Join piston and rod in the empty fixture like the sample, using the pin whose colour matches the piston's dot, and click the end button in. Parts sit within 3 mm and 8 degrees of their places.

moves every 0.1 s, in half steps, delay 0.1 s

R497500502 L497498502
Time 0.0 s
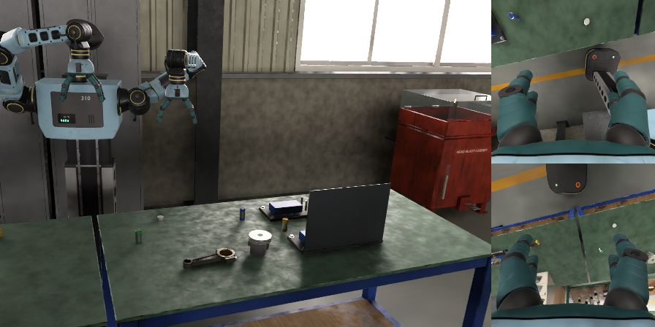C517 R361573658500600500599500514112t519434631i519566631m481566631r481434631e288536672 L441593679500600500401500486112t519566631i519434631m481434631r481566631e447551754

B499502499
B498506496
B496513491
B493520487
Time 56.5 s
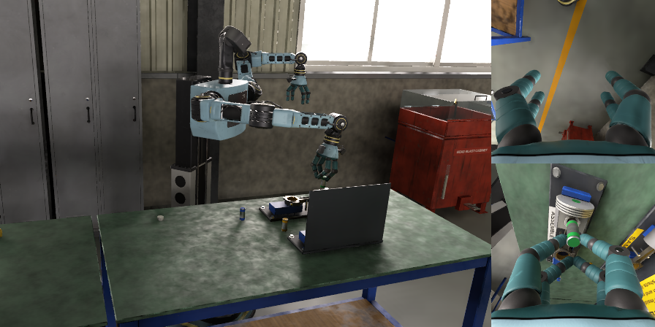C517 R583646685481597488557501418014t519486631i519516631m481506627r481494627e520585673 L577603876500600500434500575093t518554631i519445631m481446631r481554631e501556879

hold
hold
R496498498
R494498499
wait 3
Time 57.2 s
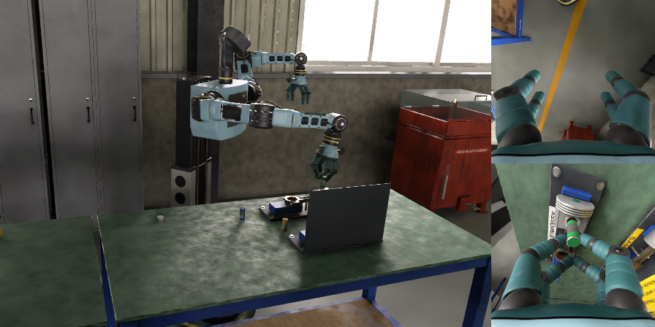C517 R583646685481597488557501418014t519486631i519516631m481506627r481494627e519585672 L577603876500600500434500575093t518554631i519445631m481446631r481554631e501556879

R496498498
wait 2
R494504499496500498500
R493510501494500499500
R493512501492500498500
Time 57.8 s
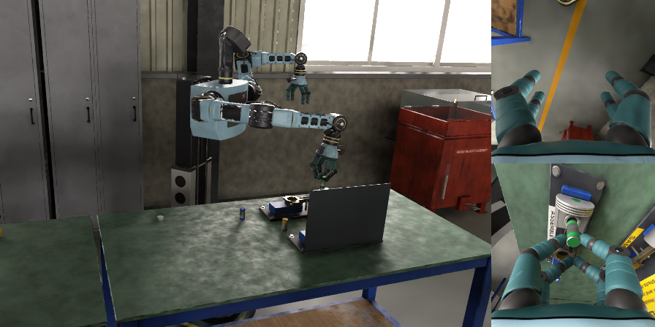C517 R582646684481597486557499418014t519485631i519516631m481506627r481494627e519585672 L577603876500600500434500575093t518554631i519445631m481446631r481554631e501556879

R493510501
R496504500496500498500
R496502500i500480491
hold
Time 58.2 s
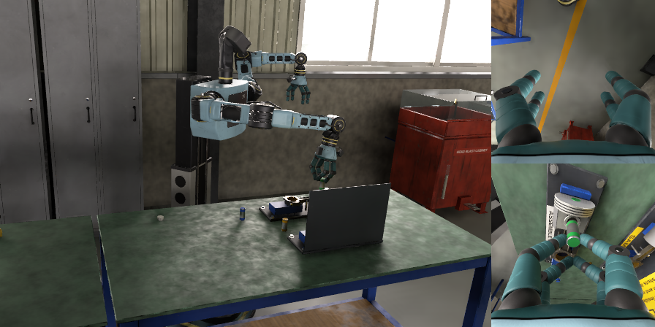C517 R582648685482597484557497418014t519485631i519516631m481506627r481494627e519585672 L577603876500600500434500575093t518554631i519445631m481446631r481554631e501556879

hold
hold
R496506498498500499500
R496514498497500496500e502496501
R497522501e502504501
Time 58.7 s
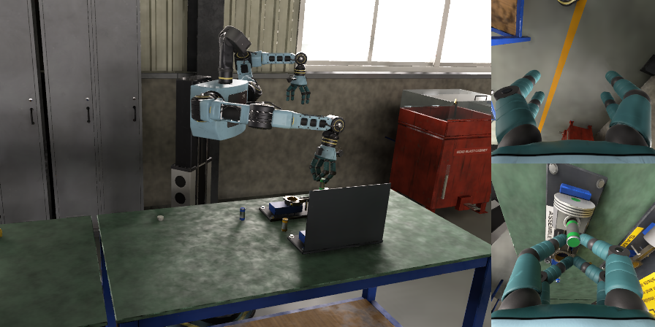C517 R582649685482597483557496418014t519485631i519516631m481506627r481494627e519585672 L577603876500600500434500575093t518554631i519445631m481446631r481554631e501556879

R497526501e503504504
R497532501e504514505
R496534498
R498528499
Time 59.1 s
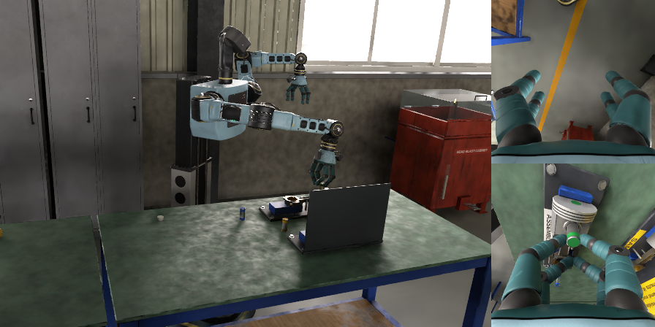C517 R582654685483597482557495418014t519485631i519516631m481506627r481494627e519587672 L577603876500600500434500575093t518554631i519445631m481446631r481554631e501556879

R498520499
R496512498
R496506498
hold
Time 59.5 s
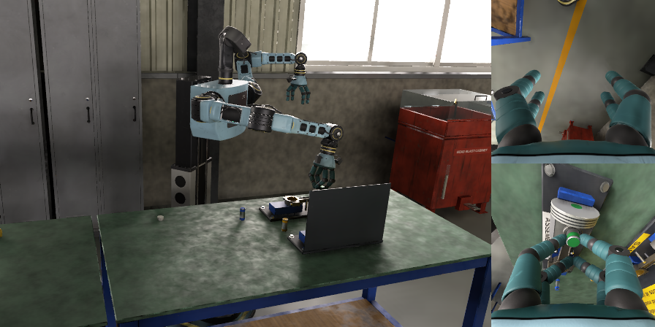C517 R582656685483597482557495418014t519485631i519516631m481506627r481494627e519588672 L577603876500600500434500575093t518554631i519445631m481446631r481554631e501556879

hold
hold
Rt500508498i500485494m500495498r500505498
Rt500503499i500495498m500498499r500502499
Rt500499500i500501500m500501500r500499500
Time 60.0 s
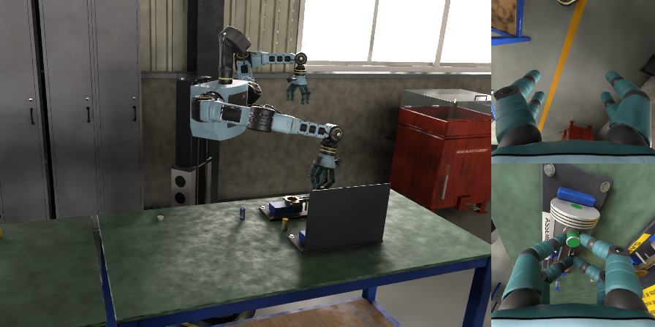C517 R582657685483597482557495418015t519485631i519516631m481506627r481494627e519588672 L577603876500600500434500575093t518554631i519445631m481446631r481554631e501556879

Rt500497499i500504500m500503500r500497500
Rt500495500i500505500m500505500r500495500
Rt500492500i500509500m500512502r500488502
Rt500494500i500506500m500513503r500487503
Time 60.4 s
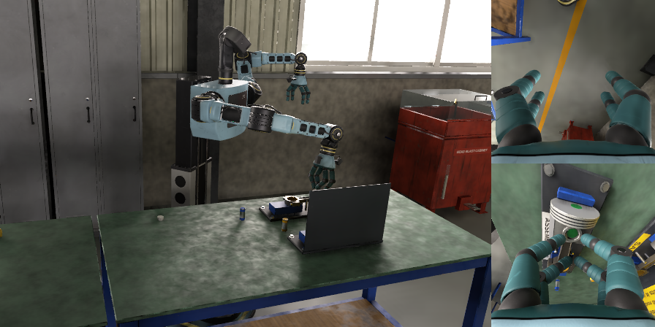C517 R582657685483597482557495418025t519480631i519521631m481511628r481489628e519588672 L577603876500600500434500575093t518554631i519445631m481446631r481554631e501556879

Ri500503500m500511503r500488503
Rt500499500m500507502
Rm500504501
R497496501
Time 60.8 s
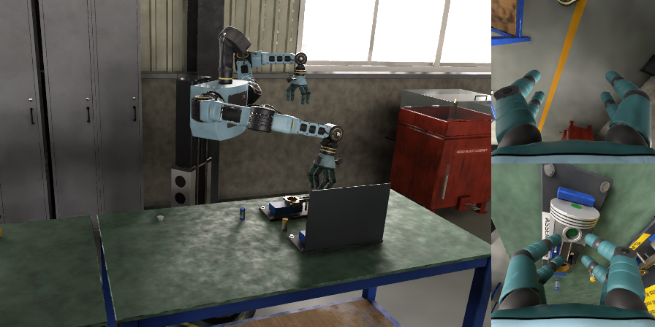C517 R582657685483597482557495418032t519476631i519524631m481522631r481478631e519588672 L577603876500600500434500575093t518554631i519445631m481446631r481554631e501556879

R496476500m500502500r500498500
R494452499
R479436493499504502500
R456434488499510502500
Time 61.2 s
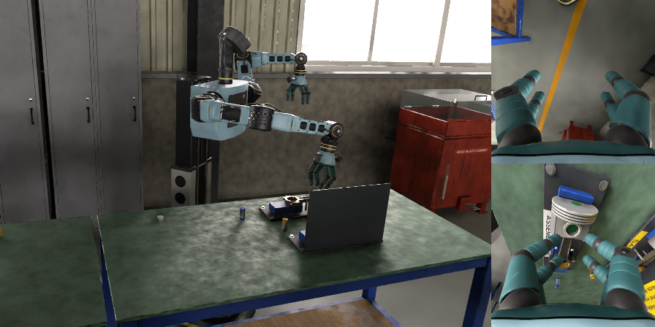C517 R581651685483597482557495418032t519476631i519524631m481524631r481476631e518586671 L577603876500600500434500575093t518554631i519445631m481446631r481554631e501556879

R420448480498520504500
R386468472497530505500e426472425
R358490466499536506500
R342504462500540509500
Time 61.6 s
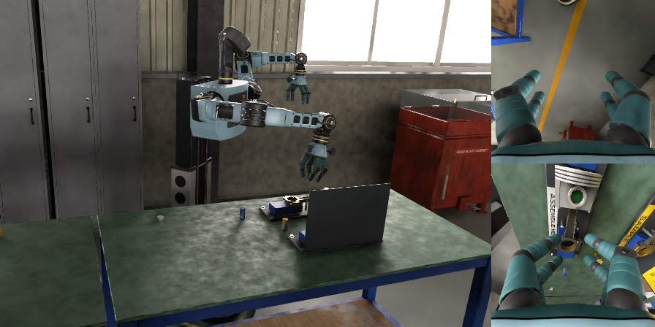C517 R566645681480597483545494411032t519476631i519524631m481524631r481476631e508581660 L577603876500600499434500575093t518554631i519445631m481446631r481554631e501556879

R332514459500542509500
R327520459502544510500
R326522460502544510500
R325524459502544510500
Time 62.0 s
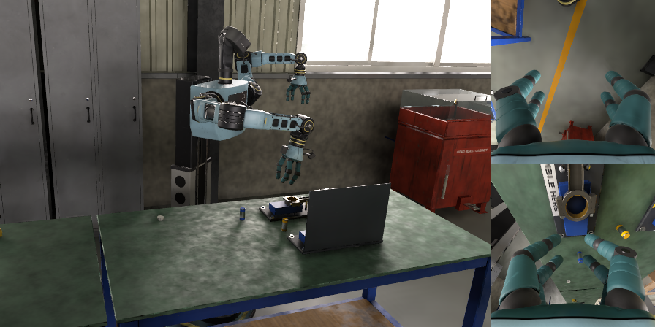C517 R540647674474596489524495403032t519476631i519524631m481524631r481476631e487583647 L577603876500600499434500575093t518554631i519445631m481446631r481554631e501556879

R324524461502544510500e344520465
R324524461502546510500
R325522459503546511500
R324524461503544511500
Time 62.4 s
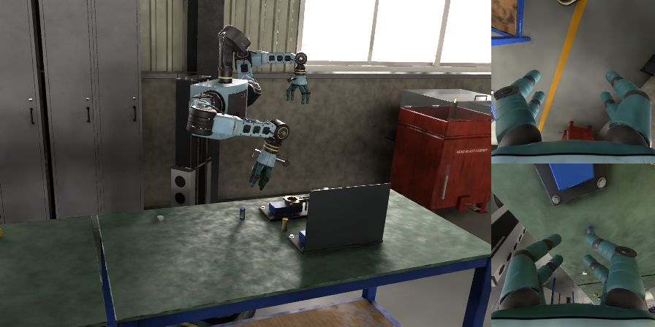C517 R512651668468595497500497400032t519476631i519524631m481524631r481476631e460586642 L577603876500600500434500575093t518554631i519445631m481446631r481554631e501555879

R324524461503544511500e309534544
R325522462502544510500e311538567
R325522462503544508500
R325524462504544509500e335516607
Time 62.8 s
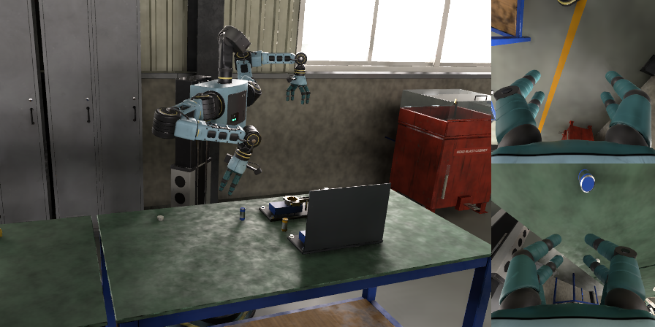C517 R485654662465593507476498403032t519476631i519524631m481524631r481476631e429592651 L577603876500600500434500575093t518554631i519445631m481446631r481554631e501556879

R325526464504544509500e358482615
R324524461504544509500e379462617
R326522460504542509500
R331524460504540509500e428446602
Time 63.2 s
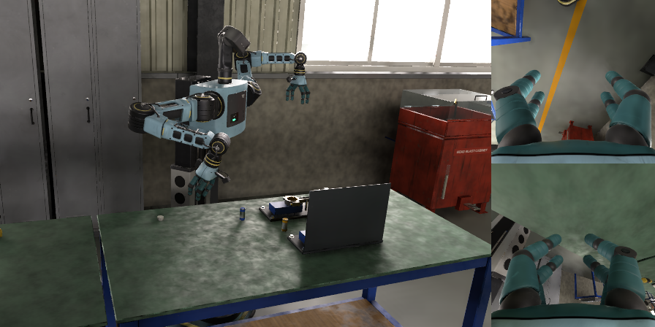C517 R457659656465592519453500412032t519476631i519524631m481524631r481476631e407588670 L577603876500600500434500575093t518554631i519445631m481446631r481554631e501556879

R339530462503538508500e453448581
R354536464503536508500e468460560
R388540472502528505500e483484536
R423544482
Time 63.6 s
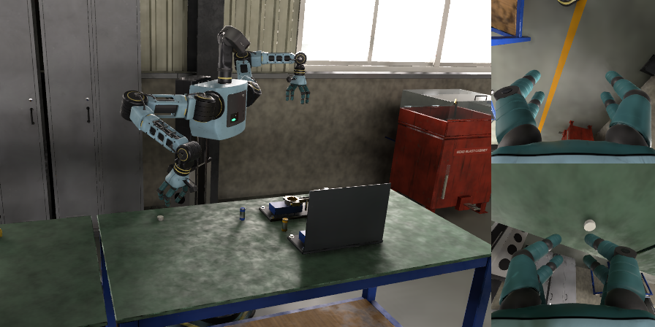C517 R434664651467590528436501423032t519476631i519524631m481524631r481476631e401582681 L577603876500600500434500575093t518554631i519445631m481446631r481554631e501556879

R458538489499508502500
R480528494499504502500
hold
hold
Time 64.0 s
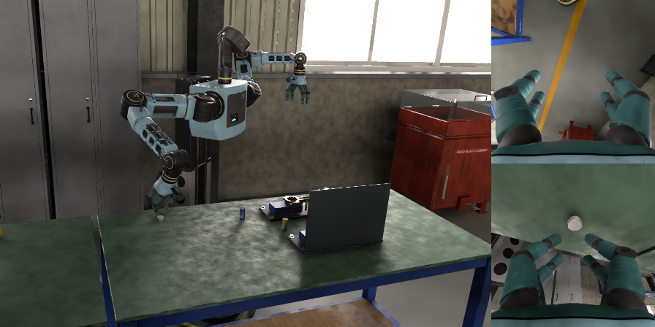C517 R429669649467590530433500426032t519476631i519524631m481524631r481476631e401583681 L577603876500600500434500575093t518554631i519445631m481446631r481554631e501556879

R500502500
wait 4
R503500499
hold
hold
R502500501
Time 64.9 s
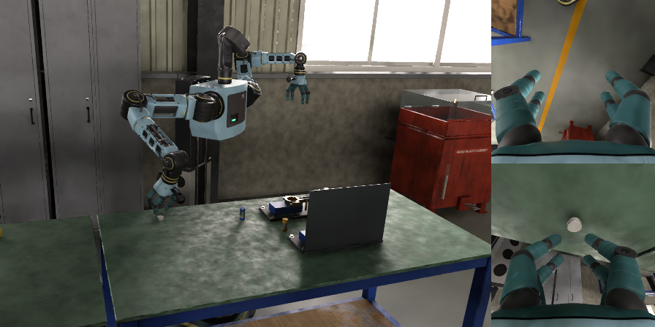C517 R429669649467590529433500426032t519476631i519524631m481524631r481476631e401583681 L577603876500600500434500575093t518554631i519445631m481446631r481554631e501556879

hold
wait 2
R498516499
R495528497500498500500
R495536497
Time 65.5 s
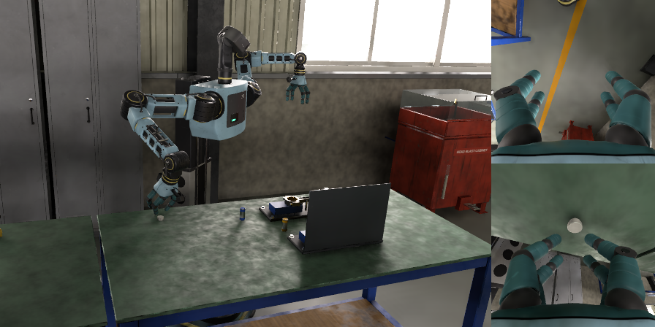C517 R429671649467590529433500426032t519476631i519524631m481524631r481476631e401583680 L577603876500600500434500575093t518554631i519445631m481446631r481554631e501556879

R496532498
R498524499
R500516500
hold
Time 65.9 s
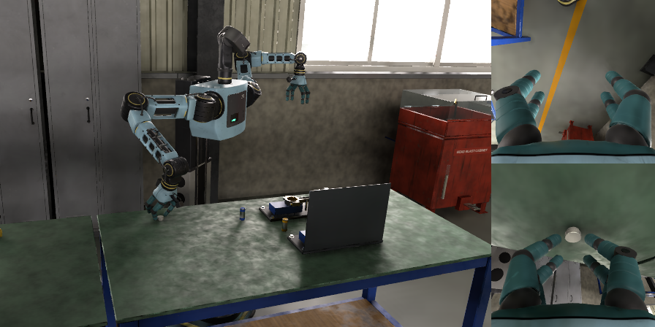C517 R428676649467590529434500425032t519476631i519524631m481524631r481476631e402584678 L577603876500600500434500575093t518554631i519445631m481446631r481554631e501556879

hold
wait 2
Rt500512500i500488500m500489500r500511500
hold
Rm500489500r500511500
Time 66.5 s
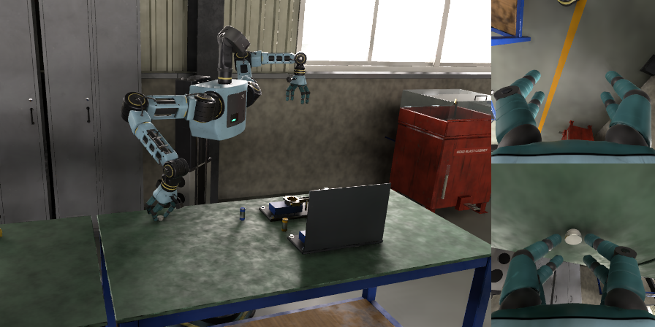C517 R428676649467590529434500425023t519481631i519520631m481520631r481480631e402584678 L577603876500600500434500575093t518554631i519445631m481446631r481554631e501556879

Rt500501499i500495498m500498499r500502499
Rt500505497i500489495m500495497r500506497
Rt500509495i500483492m500490495r500510495
R501488498i500485493
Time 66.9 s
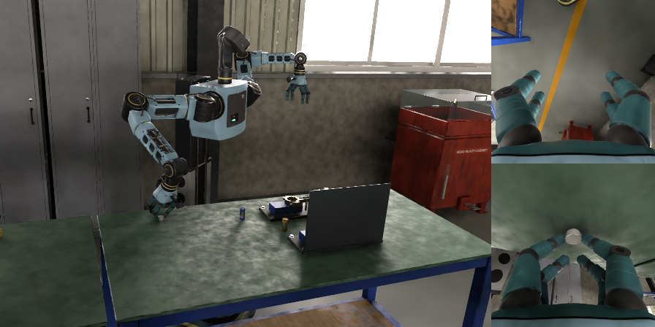C517 R428676649467590529434500425019t518482631i519518631m481513629r481487629e402584678 L577603876500600500434500575093t518554631i519445631m481446631r481554631e501556879

R503464499t500512495i500483493m500491496r500509496
R514442496500490500500t500512496i500483494r500505498e491486518
R533430493500474500500m500495498e496486507
R561434483500450500500e514494478
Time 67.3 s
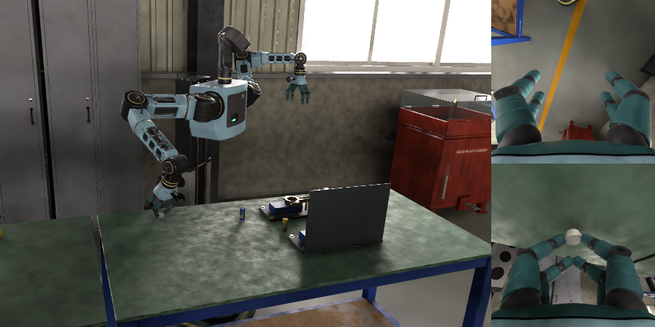C517 R429670649466590528436500423018t518483630i519518631m481506627r481494627e401582680 L577603876500600500434500575093t518554631i519445631m481446631r481554631e501556879

R594448473502426501500e531500446
R618464465502408501500e548504421
R633478462502396501500e565512407
R639488465500392500500e576514407
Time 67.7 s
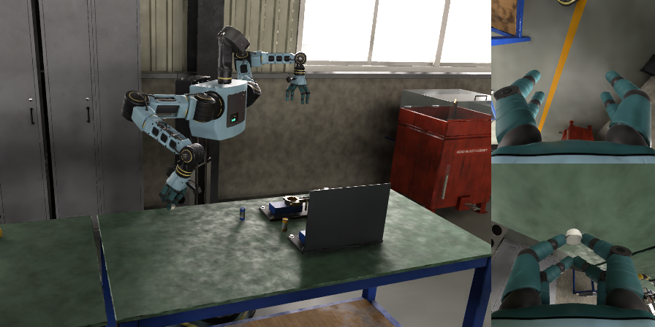C517 R444662644458590513471500404018t518484630i519518631m481506627r481493627e408583670 L577603876500600500434500575093t518554631i519445631m481446631r481554631e501556879

R642494471500390500500e580520413
R645494482500390500500
R647492492500390500500
R653488502498390499500
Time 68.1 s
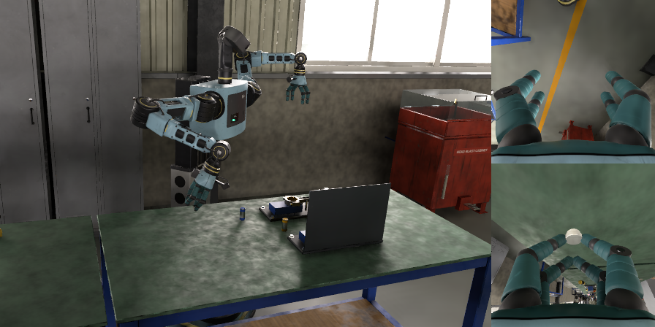C517 R466661639458590487531501405018t518484630i519518631m481506627r481493627e421586656 L577603876500600500434500575093t518554631i519445631m481446631r481554631e501556879

R655486510499390497500
R659484520499390497500t500510497i500481492
R661482529501390498500
R663480534500390500500
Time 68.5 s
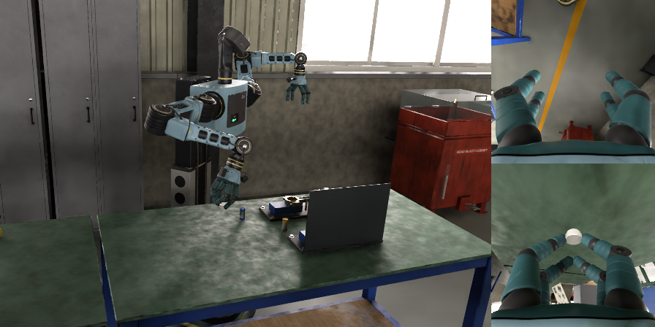C517 R492659640473590465580500440018t518484630i519518631m481506627r481493627e436589647 L577603876500600500434500575093t518554631i519445631m481446631r481554631e501556879

R664478541500390500500
R664478548499390497500e596512476
R664476553499390497500e593504481
R660474557499390497500e591500489
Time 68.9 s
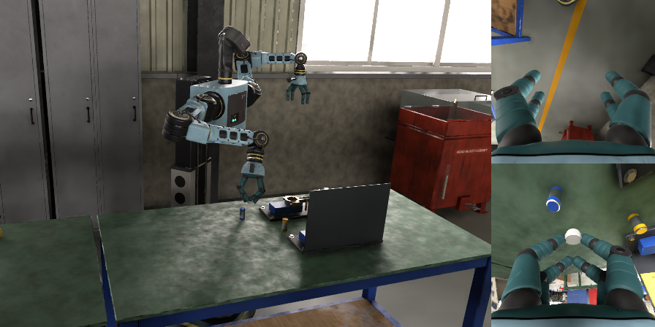C517 R519655646498590456600501497018t518483631i519518631m481506627r481493627e452592643 L577603876500600500434500575093t518554631i519445631m481446631r481554631e501556879

R654474563501388498500
R651474569501388498500
R649474574501388498500
R645472581499390497500
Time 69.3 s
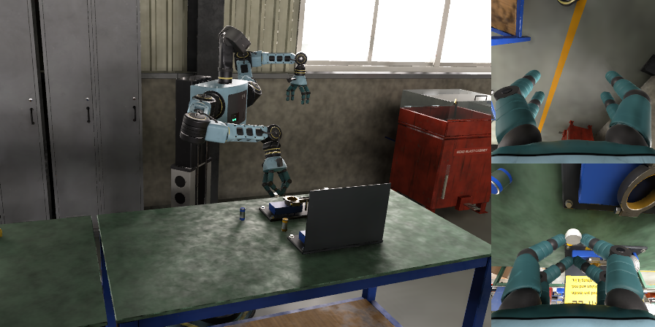C517 R545652657523590463583501555018t518483631i519517631m481506627r481493627e467592642 L577603876500600500434500575093t518554631i519445631m481446631r481554631e501556879

R639472587500390496500
R634474593502390496500
R633476595502390496500
R626484591502396496500e593496529
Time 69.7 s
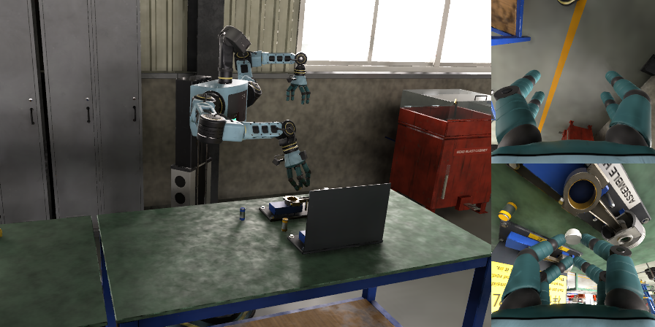C517 R568648671540590484537501593018t518483631i519517631m481506627r481493627e481593645 L577603876500600500434500575093t518554631i519445631m481446631r481554631e501556879

R615494586502404496500
R592508569502422496500
R562524546502448496500
R533530524502470496500
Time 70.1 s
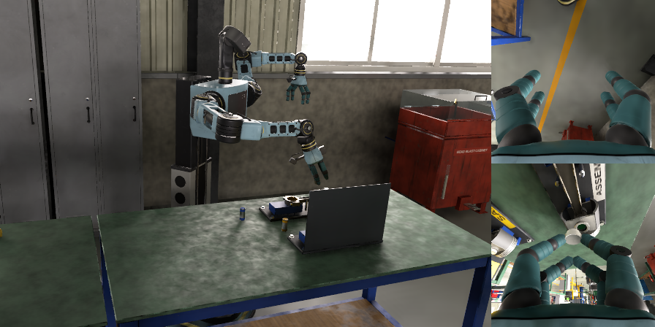C517 R586647685543590506487500599018t518483631i519517631m481506627r481493627e494593650 L577603876500600500434500575093t518554631i519445631m481446631r481554631e501556879

R511528508
R503518499
hold
R496506498
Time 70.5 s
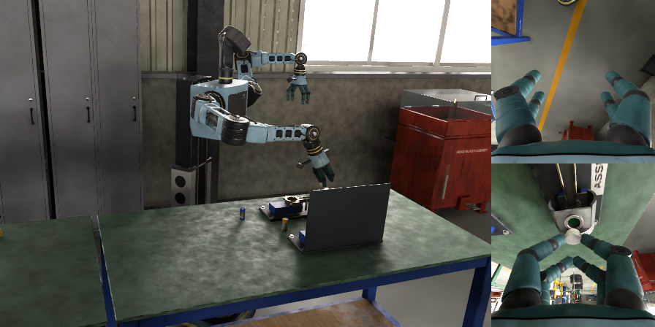C517 R589651687543590510478499597018t518483631i519517631m481506627r481493627e496595651 L577603876500600500434500575093t518554631i519445631m481446631r481554631e501556879

hold
hold
hold
R498498499
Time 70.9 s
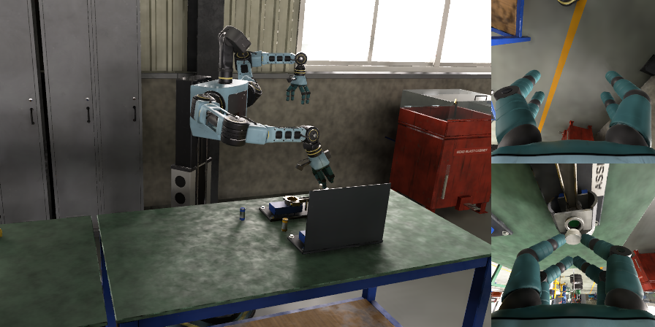C517 R589652687543590510478499597018t518483631i519517631m481506627r481493627e496595651 L577603876500600500434500575093t518554631i519445631m481446631r481554631e501556879

hold
R498500499
R497506501
R497514501
R497516501
R497512501
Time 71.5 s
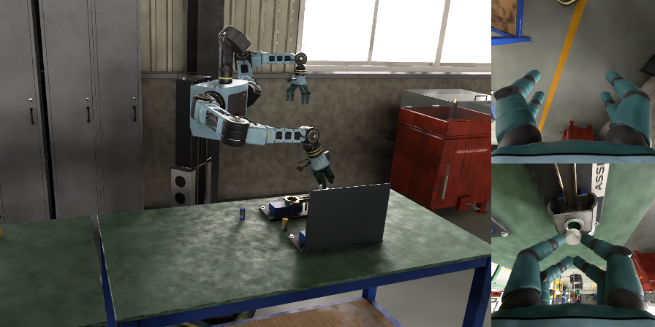C517 R590654688543590510478499597018t518483631i519517631m481506627r481493627e496596651 L577603876500600500434500575093t518554631i519445631m481446631r481554631e501556879

hold
R496504500
hold
hold
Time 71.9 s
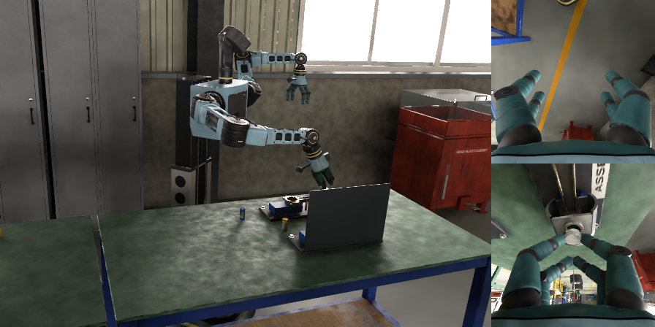C517 R589655688543590510478499597018t518483631i519517631m481506627r481493627e496596651 L577603876500600500434500575093t518554631i519445631m481446631r481554631e501556879

hold
R498498499
hold
hold
R496496500
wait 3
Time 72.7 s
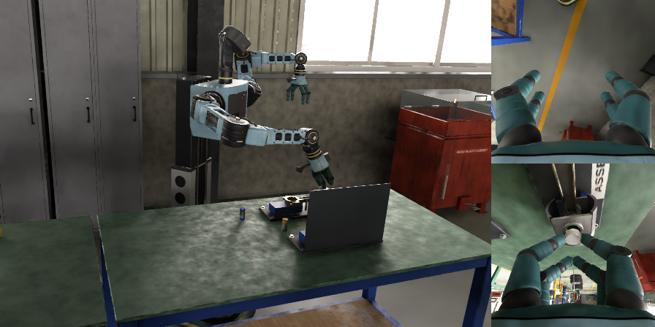C517 R589655688543590510478499598018t518483631i519517631m481506627r481493627e496596651 L577603876500600500434500575093t518554631i519445631m481446631r481554631e501556879

hold
R496504498499500502500
R496508498
R498510499
R498510499
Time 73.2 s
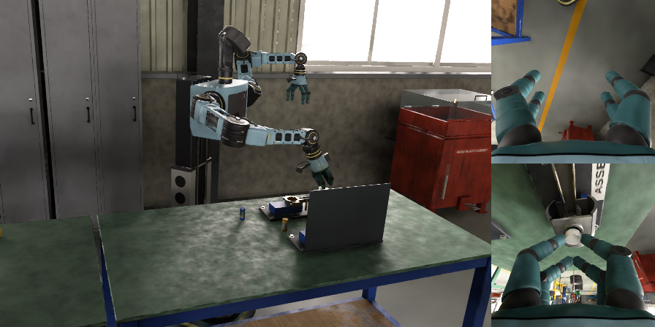C517 R589656688543590510478500598018t518483631i519517631m481506627r481493627e496597651 L577603876500600500434500575093t518554631i519445631m481446631r481554631e501556879

hold
hold
hold
hold
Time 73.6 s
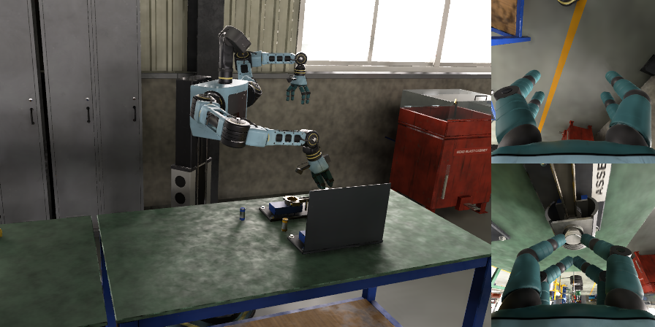C517 R589656688543590510478500598018t518483631i519517631m481506627r481493627e496597652 L577603876500600500434500575093t518554631i519445631m481446631r481554631e501556879

hold
R496500498
R496500498
hold
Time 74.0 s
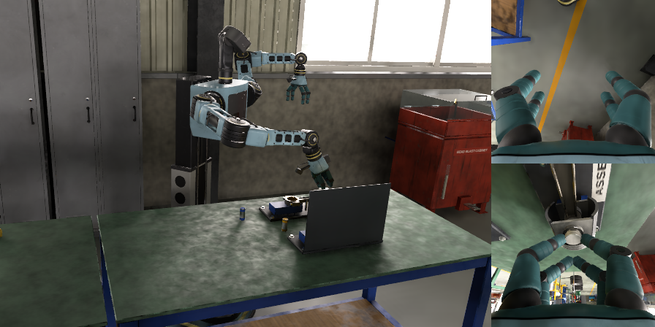C517 R589657688543590510478500598018t518483631i519517631m481506627r481493627e496597652 L577603876500600500434500575093t518554631i519445631m481446631r481554631e501556879

hold
Rt500506498i500491497m500498499r500502499
Rt500501500i500501500m500499500r500499500
Rt500498500i500502500m500502500r500498500
Rt500496500i500504500m500504500r500496500
Rt500493500i500506500m500511502r500490502
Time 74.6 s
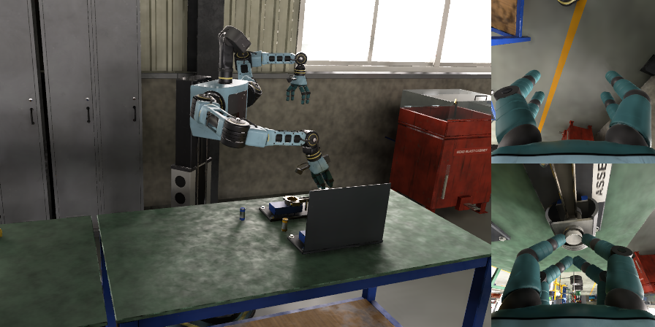C517 R589657688542590510478500598022t518482631i519520631m481507627r481492627e496597652 L577603876500600500434500575093t518554631i519445631m481446631r481554631e501556879

Rt500493500i500506500m500513503r500488503
Rt500497500i500502500m500512503r500489503
Rm500509502r500492502
R497492501r500495501
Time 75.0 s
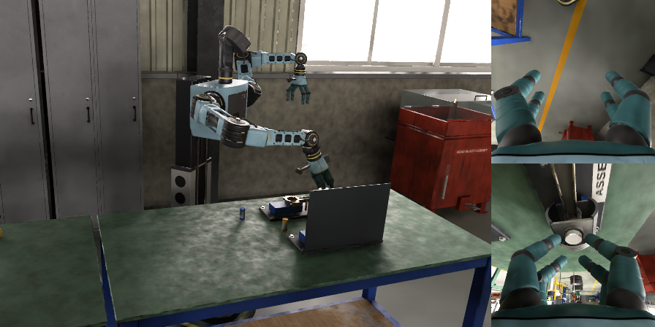C517 R589657688543590510478500598034t518475631i519525631m481519630r481481630e496597652 L577603876500600500434500575093t518554631i519445631m481446631r481554631e501556879

R496476503
R493470512m500502501r500498501
R490476528
R489490537
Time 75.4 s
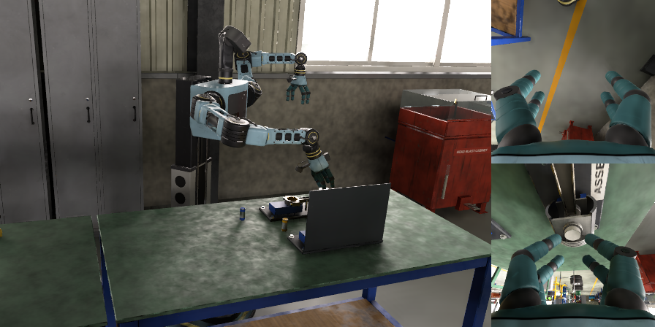C517 R589654689543590510478500598032t518476631i519524631m481523631r481477631e496596651 L577603876500600500434500575093t518554631i519445631m481446631r481554631e501556879

R490504531
R494512520
R496516507
R496518503
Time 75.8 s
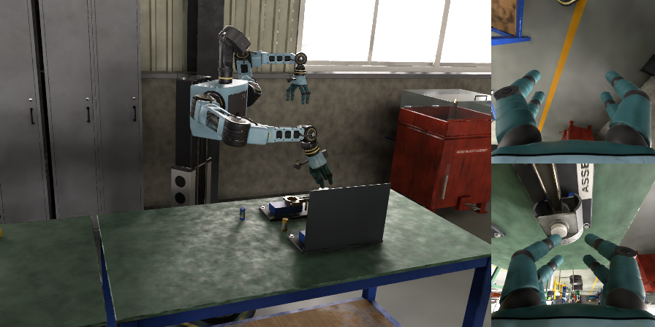C517 R588654693543590510478500598032t518476631i519524631m481524631r481476631e497596652 L577603876500600500434500575093t518554631i519445631m481446631r481554631e501556879

R497520501
R497522501
hold
hold
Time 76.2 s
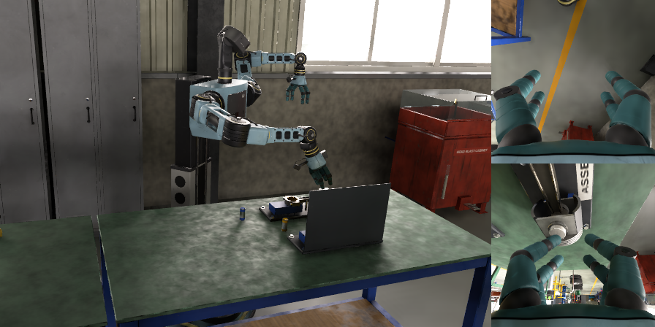C517 R588654693543590509478501597033t518475630i519524631m481524631r481476631e497597652 L577603876500600500434500575093t518554631i519445631m481446631r481554631e501556879

Rt502501501
hold
Rt502501502
R498516499t502494502i500507500m500507500r500493500
R498494499t502484502i500514500m500514500r500486500e497490496
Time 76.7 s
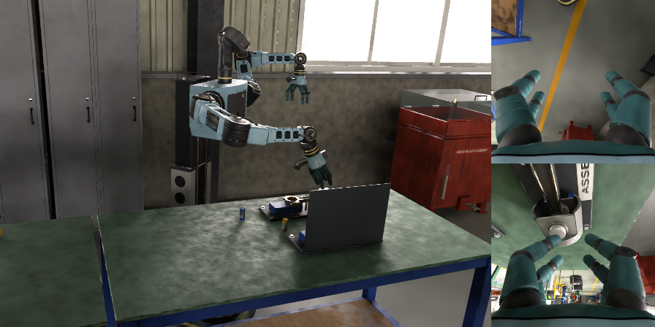C517 R588654694543590508478502597033t518475631i519524631m481524631r481476631e498596652 L577603876500600499434500575093t518554631i519445631m481446631r481554631e501556879

R496468498t502482501
R487434495t502481500
R470404500t500493499
R446394508503500499500t499502499
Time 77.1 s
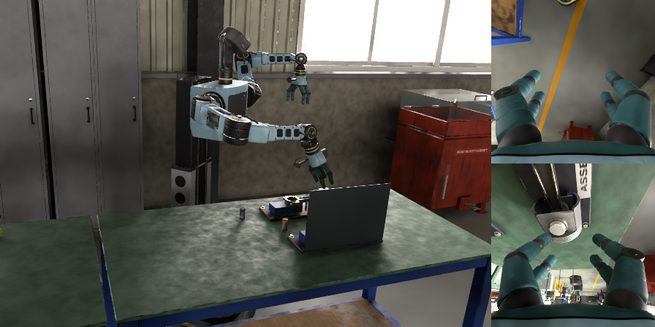C517 R587649693542590510478500598064t520457632i519537631m481537631r481464631e496593651 L578603876500600500434500575093t518554631i519445631m481446631r481554631e501557879

R428396512t499505500
R429416510
R440440507
R460462504
